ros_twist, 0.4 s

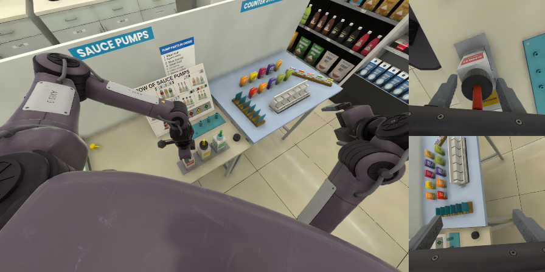R 494 -289 1192, 64 0 -77, -58 -65 -49, 110. L 359 189 914, 0 0 -100, 91 42 0, 61. Base. Camera 119 21 1580, 47 15 -87, 31 -95 0

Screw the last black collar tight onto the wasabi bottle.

right_twist: {linear: {x: 0.000, y: 0.000, z: 0.000}, angular: {x: 0.00, y: 0.00, z: 0.00}}
right_gripper: {position: 0.110}
left_twist: {linear: {x: 0.000, y: 0.000, z: 0.110}, angular: {x: 0.00, y: 0.00, z: 0.00}}
left_gripper: {position: 0.061}
cmd_vel: {linear: {x: 0.000, y: 0.000}, angular: {z: 0.000}}
